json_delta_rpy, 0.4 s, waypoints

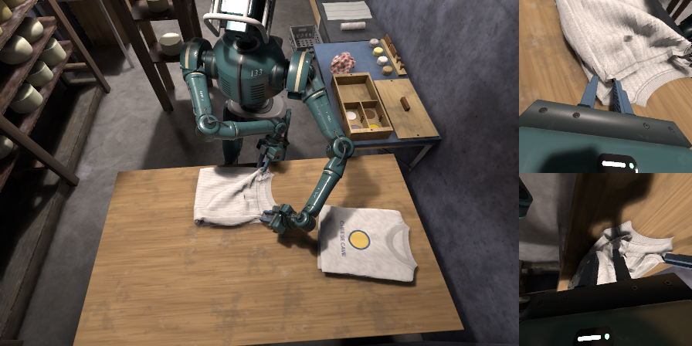R 273 114 38, 54 -22 -81, 53 84 13, 26. L 504 185 34, -17 -77 -62, -96 27 -7, 27. Base. Camera 907 297 1060, -50 -16 -85, -26 97 -3

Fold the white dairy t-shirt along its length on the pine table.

{"right": {"position": {"x": -13.4, "y": 7.5, "z": 20.0}, "rotation": {"roll": 2.6, "pitch": 4.1, "yaw": 1.1}, "grip": 0.26}, "left": {"position": {"x": 3.8, "y": 21.0, "z": 16.9}, "rotation": {"roll": 3.5, "pitch": -1.5, "yaw": -1.0}}, "base": {"forward": 0.0, "left": -0.2, "turn_left": 0.0}}
